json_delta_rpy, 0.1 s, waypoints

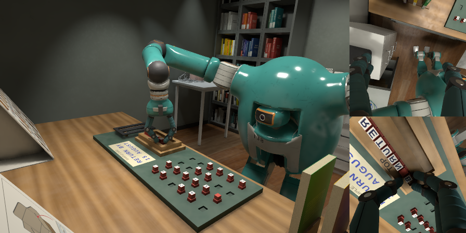R 434 -291 64, -7 3 -100, -72 69 7, 16, tips 0 -17 145, 12 18 147, -12 14 145. L 329 277 322, 0 -1 -100, -1 -100 1, 126, tips 0 75 145, 12 -74 147, -12 -74 147. Base. Camera 1002 219 376, -75 -60 -29, -63 77 4

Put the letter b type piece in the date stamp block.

{"right": {"position": {"x": 0.0, "y": -0.1, "z": -0.2}, "grip": 0.21, "thumb": {"thumb_x": 0.0, "thumb_y": -6.9, "thumb_z": 0.5}, "index": {"index_x": 0.0, "index_y": 2.5, "index_z": -0.1}, "middle": {"middle_x": 0.0, "middle_y": 5.4, "middle_z": 1.0}}, "left": {"position": {"x": 0.1, "y": -0.1, "z": -0.5}, "rotation": {"roll": 0.5, "pitch": 0.0, "yaw": 0.5}}, "base": {"forward": -0.1, "left": -0.3, "turn_left": 0.0}}
